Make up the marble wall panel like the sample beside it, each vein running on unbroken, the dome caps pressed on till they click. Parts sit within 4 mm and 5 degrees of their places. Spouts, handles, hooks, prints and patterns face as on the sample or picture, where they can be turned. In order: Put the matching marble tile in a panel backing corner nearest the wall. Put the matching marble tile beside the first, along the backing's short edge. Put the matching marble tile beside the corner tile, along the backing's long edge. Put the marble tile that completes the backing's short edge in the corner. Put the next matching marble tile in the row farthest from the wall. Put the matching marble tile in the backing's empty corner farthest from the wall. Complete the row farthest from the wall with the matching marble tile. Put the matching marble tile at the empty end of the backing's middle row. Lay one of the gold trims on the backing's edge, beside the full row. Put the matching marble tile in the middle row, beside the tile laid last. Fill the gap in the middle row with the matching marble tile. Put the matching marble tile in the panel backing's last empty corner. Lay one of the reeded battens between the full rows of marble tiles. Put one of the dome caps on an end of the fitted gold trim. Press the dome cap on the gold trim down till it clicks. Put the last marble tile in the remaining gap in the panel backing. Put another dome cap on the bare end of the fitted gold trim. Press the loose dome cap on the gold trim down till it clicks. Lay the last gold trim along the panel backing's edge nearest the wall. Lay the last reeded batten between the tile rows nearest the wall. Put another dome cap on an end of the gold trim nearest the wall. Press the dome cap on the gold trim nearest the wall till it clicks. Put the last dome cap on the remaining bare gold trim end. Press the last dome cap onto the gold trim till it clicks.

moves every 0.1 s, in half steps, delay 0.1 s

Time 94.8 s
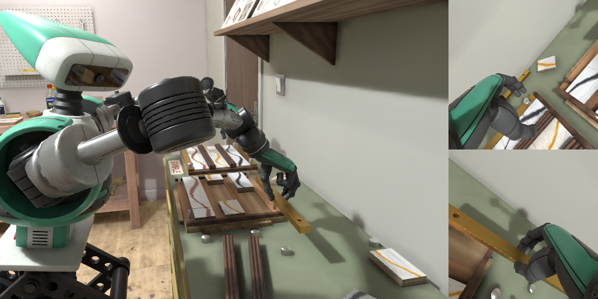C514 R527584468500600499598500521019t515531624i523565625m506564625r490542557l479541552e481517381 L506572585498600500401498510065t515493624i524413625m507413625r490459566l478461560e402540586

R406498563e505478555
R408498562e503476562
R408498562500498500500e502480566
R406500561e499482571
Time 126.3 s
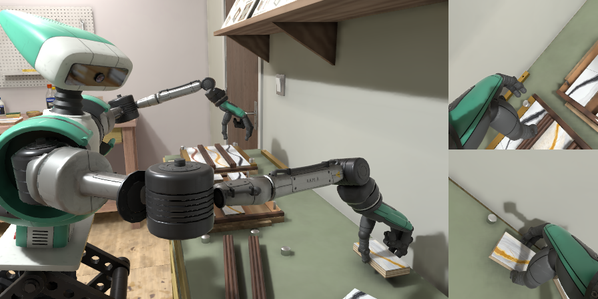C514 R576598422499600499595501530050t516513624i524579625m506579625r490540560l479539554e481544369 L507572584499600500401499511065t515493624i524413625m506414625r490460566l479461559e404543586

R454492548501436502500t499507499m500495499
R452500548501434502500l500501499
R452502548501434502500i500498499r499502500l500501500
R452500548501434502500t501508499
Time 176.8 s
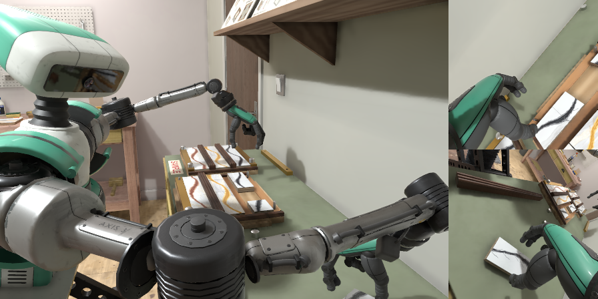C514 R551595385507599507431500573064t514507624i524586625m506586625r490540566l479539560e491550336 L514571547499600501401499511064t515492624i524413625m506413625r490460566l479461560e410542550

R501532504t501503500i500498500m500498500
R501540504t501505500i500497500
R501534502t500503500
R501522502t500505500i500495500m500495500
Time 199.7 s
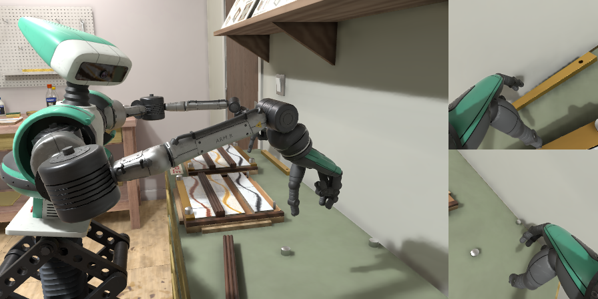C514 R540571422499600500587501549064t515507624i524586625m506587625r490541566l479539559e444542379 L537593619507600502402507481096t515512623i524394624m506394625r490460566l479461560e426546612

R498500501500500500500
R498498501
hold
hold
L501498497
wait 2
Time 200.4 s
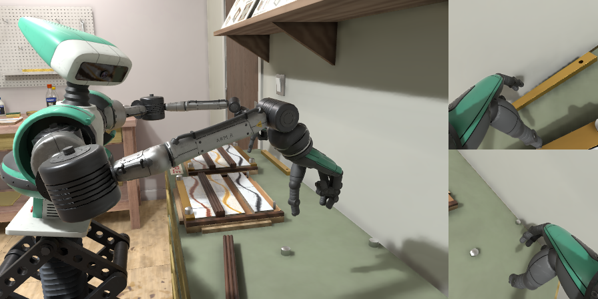C514 R540571422499600500587501549065t515507624i524586625m506587625r490541566l479539559e444542379 L537593619507600502402507481096t515512623i524394624m506394625r490460566l479461560e426546612

hold
Lt505497501i500497499m500499500
Lt533476502i501491496m500491499r500500505l500500501
Lt557446489i502476486m500478494r498491535l499500514
Lt554419469i503469478m499464485r494449554l493479540
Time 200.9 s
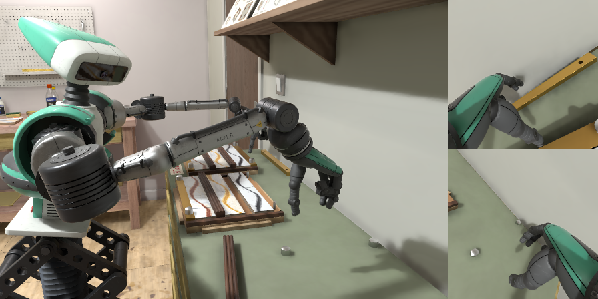C514 R540571422499600500587501549065t515507624i524586625m506587625r490541566l479539559e444542379 L537593619507600502402507481096t524507625i524391623m506392625r490460567l479461560e426546611

Lt518411453i502472478m498468483r492405532l483438538
Lt487433461i501483485m498476484r493404498l481421513
L503498503i501490490m498483487r498440477l485440491
Lt488487493i501494494m498488491r500480484l495478489
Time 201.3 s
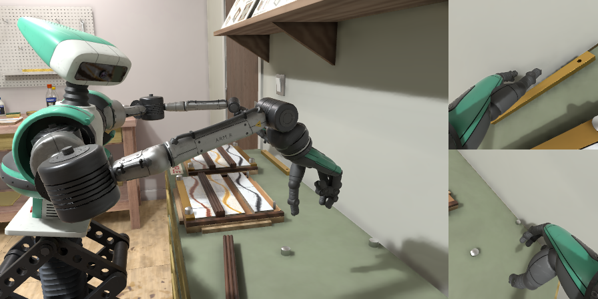C514 R540571422499600500587501549065t515507624i524586625m506587625r490541566l479539559e444542379 L536593619506600502402506481031t572412584i526366607m506366618r482376614l464408604e425546612

Lt497502504i501502501m498514505r501503502l498496497
Lt492511513i502510508m498569503r503547515l502522512
Lt483517516i501516511m499596467r506591492l513562505
Lt476518513i502519511m501577445r507590455l518577473
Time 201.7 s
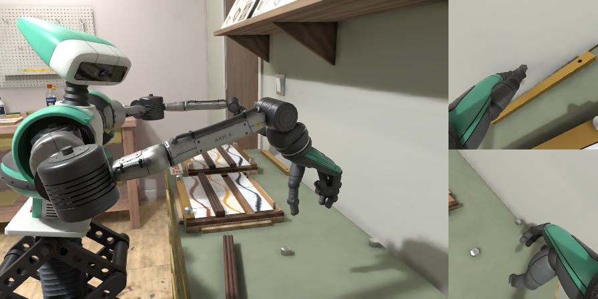C514 R540571422499600500587501549065t515507624i524586625m506587625r490541566l479539559e444541379 L536593619507600501402507481012t558403582i527369610m505384624r483374613l459388595e425546612

Lt480510506i501514506m501532449r503553441l514555455
Lt490504500l507519458
Lt497502500i500503500m500500493l503500481
Lt500502499i500500499m500499494r500499494l501499493
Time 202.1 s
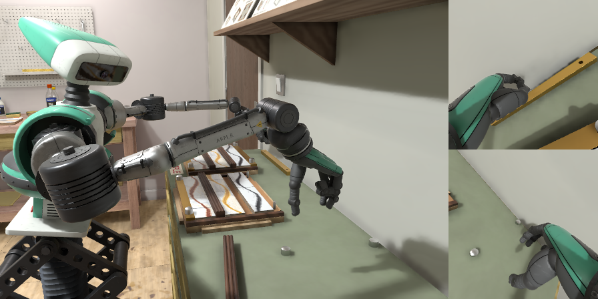C514 R540571422499600500587501549065t515507624i524586625m506587625r490541566l479539559e444542379 L537593619507600502402507481000t533419594i528390622m506461570r490463565l477464562e426546611

L503510501r500499496
L507528502500498500500t500503501
L509542503t499502501
L509548503
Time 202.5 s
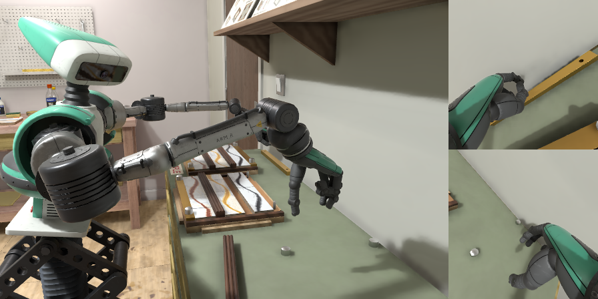C514 R540571422499600500587501549065t515507624i524586625m506587625r490541566l479539559e444542379 L537595620506600502402507480000t534421594i528390621m506460564r490463559l478463555e426547611

L505546503499500498500
L503540501
L493526498
L479512494
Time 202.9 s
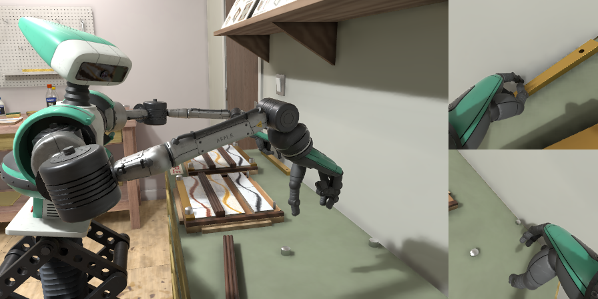C514 R540571422499600500587501549065t515507624i524586625m506587625r490541566l479539559e444542379 L539605620507600501402507480000t533422594i528390621m506460564r490463559l478463555e428551610

L469502493e467490523
L465500494i500502501
L474490496
L491478499
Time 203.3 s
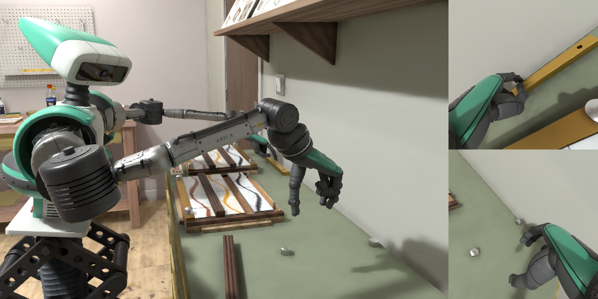C514 R540571422499600500587501549065t515507624i524586625m506587625r490541566l479539559e444542379 L533607619508600501402508480000t533422594i528389620m506460564r490463559l478463555e422550613

L503460501i501502501
L503446501i501500501
L500444500i500499500
L499454498
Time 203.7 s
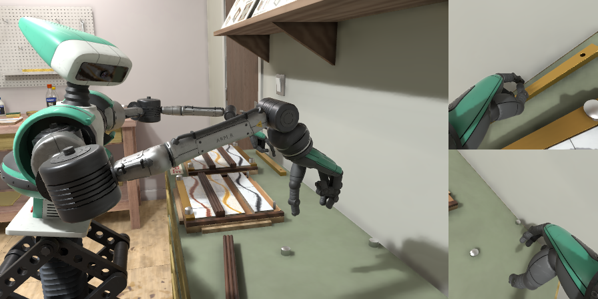C514 R540571422499600500587501549065t515507624i524586625m506587625r490541566l479539559e444542379 L533599619507600501402507480000t533422594i529391622m506460564r490463559l478463555e421548614

L500470500
L500486500
hold
hold
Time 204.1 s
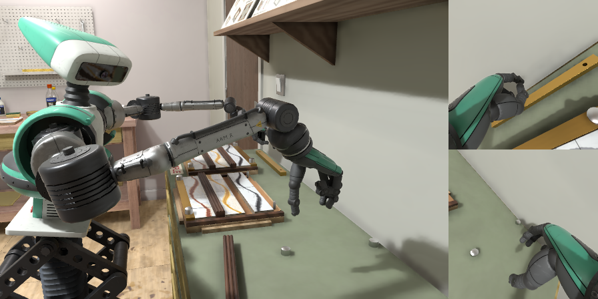C514 R540571422499600500587501549065t515507624i524586625m506587625r490541566l479539559e444542379 L533593619507600501402507480000t533422594i529390621m506460564r490463559l478463555e421546614

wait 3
Lt500506508m500501504
Lt497527524i498502502m500501522r500499501
Lt490564532i496504503m500474553r500500502l501499501
Lt487575523i495505503m500441556r500499505l501500502
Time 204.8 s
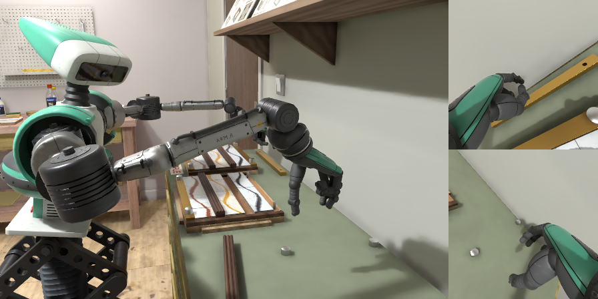C514 R540571422499600500587501549065t515507624i524586625m506587625r490541566l479539559e444542379 L532593619507600501402507480000t532429603i528390622m506462570r490462559l478463555e421546614

Lt486560508i497503502m501441538r500499504l501499504
Lt490537495m501460510
Lt494517496m501480500r500499501
Lr500499501
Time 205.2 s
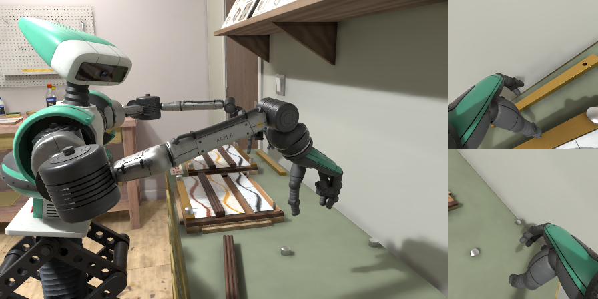C514 R540571422499600500587501549065t515507624i524586625m506587625r490541566l479539559e444542379 L532593619507600501402507480089t518503626i524395625m506404626r490461564l479462558e421546614

Lr500499501l500499501
Lt500498501i500501501m500501500r500499501
L500496500r500499501
L501494497499500503500t500495501m500501499r500500501
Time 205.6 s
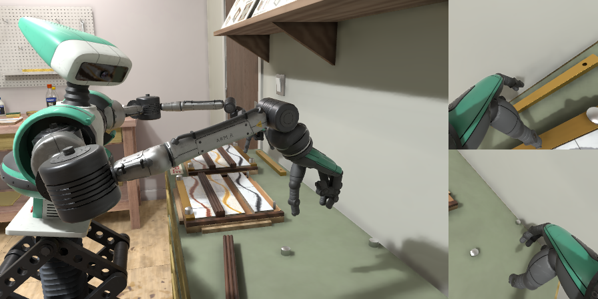C514 R540571422499600500587501549065t515507624i524586625m506587625r490541566l479539559e444542379 L532593619507600501402507480096t515512623i524396625m506394626r490460565l478461559e421546614

Lt500497501i500502501m500499500r500500501
L501498497t500494502i500504501m500502500
L501498497501500502500t500499500i500502500m500501500
L503498497t500497500i500504500m500504500
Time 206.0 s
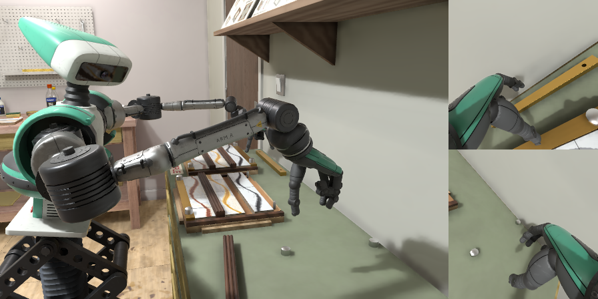C514 R540571422499600500587501549065t515507624i524586625m506587625r490541566l479539559e444542379 L533592619506600501402506480095t515507625i524399626m506396625r490460566l478461560e422546614

Li500503499m500505499
L504500499499500503500t500497500i500504500m500506500
L504500499t500497500i500504500m500505500
L506498498t500497499i500505500m500506500
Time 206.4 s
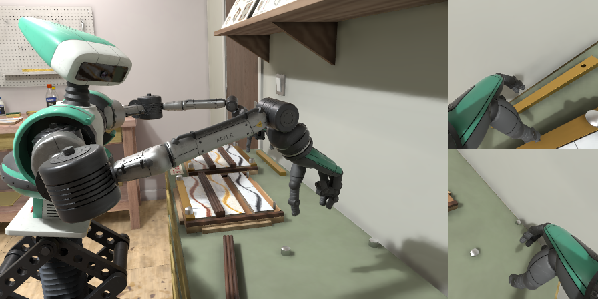C514 R540571422499600500587501549065t515507624i524586625m506587625r490541566l479539559e444542379 L533592618505600501402505480086t515503625i524404625m506402625r490460566l478461560e423546613

L504498499t500497500m500505500
L506498498501500502500t500496500i500504500m500505500
L508500498t500495500i500505500m500505500
L510500499i500505500m500505500
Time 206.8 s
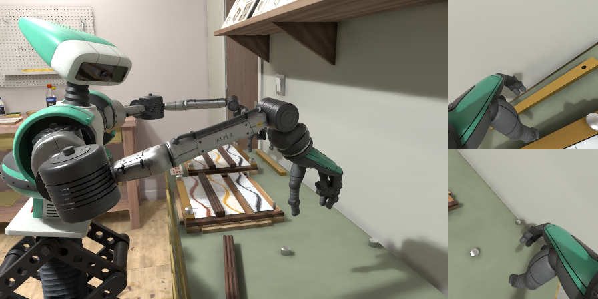C514 R540571422499600500587501549065t515507624i524586625m506587625r490541566l479539559e444542379 L534592618503600500402504480076t515499625i523409625m506408625r490460566l478461560e425546612

L509500501t500496500i500505500m500505500
L510498499499502503500t500496500i500505500m500505500
L510498499t500496500i500505500m500505500
L510498499t500496500i500505500m500505500
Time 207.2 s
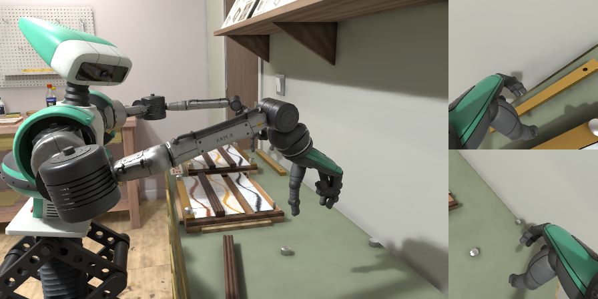C514 R540571422499600500587501549065t515507624i524586625m506587625r490541566l479539559e444542379 L537592618502600500402502480065t515494624i523415625m506414625r490460566l478461560e428546610

L513500500t500496500i500505500m500505500
L513500500501500502500t500494500i500505500m500505500
L513502500t500496500i500504500m500505500
L513502500501500502500t500495500i500505500m500505500
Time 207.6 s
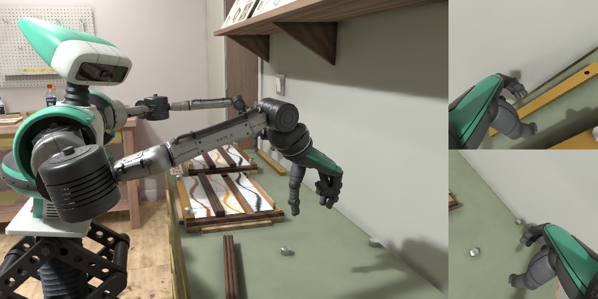C514 R540571422499600500587501549065t515507624i524586625m506587625r490541566l479539559e444542379 L539592618501600500402501481054t515489624i523421625m506420625r490460566l478461560e431546608

L513504500t500496500i500504500m500505500
L513504500t500496500i500505500m500505500
L511510501498500501500t500496500m500504500
L510518499499500503500t500495500
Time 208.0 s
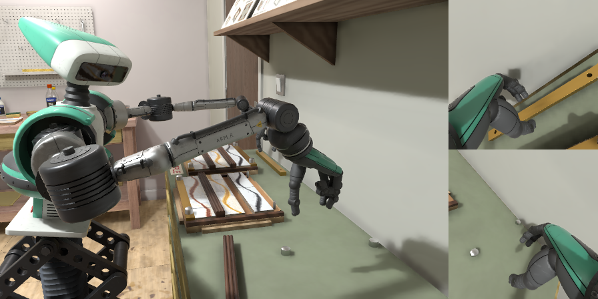C514 R540571422499600500587501549065t515507624i524586625m506587625r490541566l479539559e444542379 L542593618500600500402500481043t515484624i523427625m506426625r490460566l478461560e434546605

L506516500t500495500
Li500503500m500502500
Lt500492498i500505499m500505499r500499498l501500498
Lt500499500i501500500m500500501r500500501l501500500
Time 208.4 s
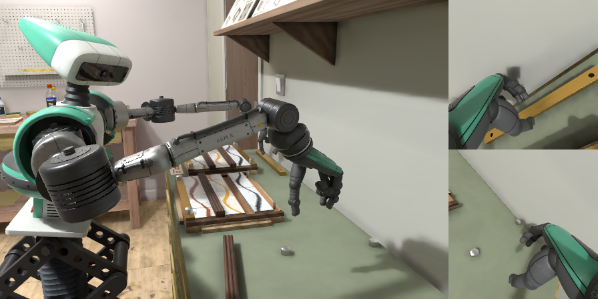C514 R540571422499600500587501549065t515507624i524586625m506587625r490541566l479539559e444542379 L543596618499600499402499481035t515479625i523429625m506429625r490460566l478461560e437547602

Li500498500m500499500r500500501
L500512500l500500501
R500500500 L502528499501500497500t500499500i500501500m500501500
L502536499t500497500m500502500
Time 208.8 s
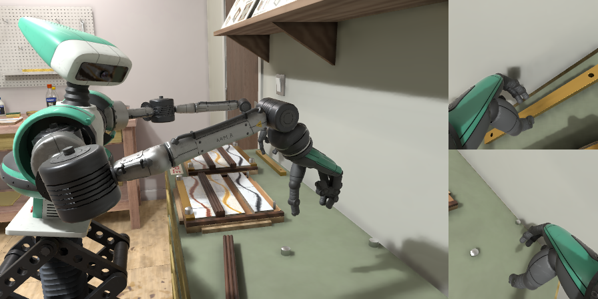C514 R540571422499600500587501549065t515507624i524586625m506587625r490541566l479539559e444542379 L543596618499600500402499481033t515477624i524429625m506429625r490460566l479461560e437548602

L503536501t500498500i500501500m500501500e499508498
L501524502t500495500i500504500m500505500
L500512500i500504500
L499504498t500496500i500505500m500505500
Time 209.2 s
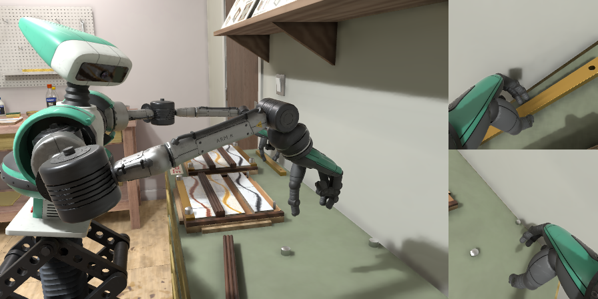C514 R540571422499600500587501549065t515507624i524586625m506587625r490541566l479539559e444542379 L544604618500600500402500481029t515475624i524431625m506432625r490460566l479461560e437550602

Lt500496500i500505500m500504500
Lt501491498i499503499m500504498r500500499l500500499
L498498501t502480493i499508497m500509496r500500497l500500497
L498482501t502475490i498510496m499511494
